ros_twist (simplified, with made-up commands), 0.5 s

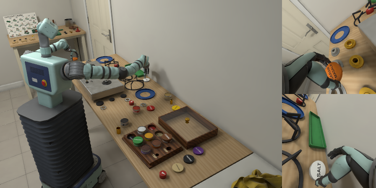R 682 -377 54, 0 -1 -100, 97 26 0, 69, tips 12 -2 104, 20 80 105, 6 81 105. L 624 394 93, 0 0 -100, -100 -4 0, 52, tips 13 -6 105, 20 -71 105, 5 -71 105. Base. Camera -918 -1328 969, 73 46 -51, 51 -86 -4

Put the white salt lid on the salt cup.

right_twist: {linear: {x: 0.001, y: -0.004, z: -0.053}, angular: {x: 0.00, y: 0.00, z: 0.00}}
right_gripper: {position: 0.069}
right_thumb: {thumb_x: 0.000, thumb_y: 0.004, thumb_z: 0.000}
right_index: {index_x: 0.000, index_y: -0.002, index_z: 0.000}
right_middle: {middle_x: 0.000, middle_y: 0.000, middle_z: 0.000}
left_twist: {linear: {x: 0.000, y: 0.000, z: 0.000}, angular: {x: 0.00, y: 0.00, z: 0.00}}
left_gripper: {position: 0.037}
left_thumb: {thumb_x: 0.000, thumb_y: 0.000, thumb_z: 0.000}
left_index: {index_x: 0.000, index_y: 0.000, index_z: 0.000}
left_middle: {middle_x: 0.000, middle_y: 0.000, middle_z: 0.000}
cmd_vel: {linear: {x: 0.000, y: 0.000}, angular: {z: 0.000}}
